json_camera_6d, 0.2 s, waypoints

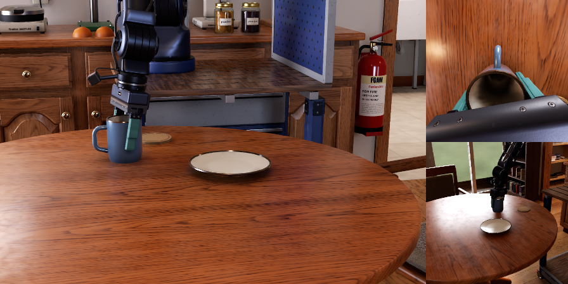R -205 -4 1548, -16 97 18, -47 -24 85, 79. Camera 447, 0 -97 -26
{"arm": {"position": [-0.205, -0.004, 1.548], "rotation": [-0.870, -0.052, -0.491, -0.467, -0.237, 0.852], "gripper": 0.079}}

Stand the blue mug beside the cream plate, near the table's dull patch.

{"arm": {"position": [-0.205, -0.023, 1.543], "rotation": [-0.871, -0.051, -0.488, -0.464, -0.234, 0.854], "gripper": 0.069}}
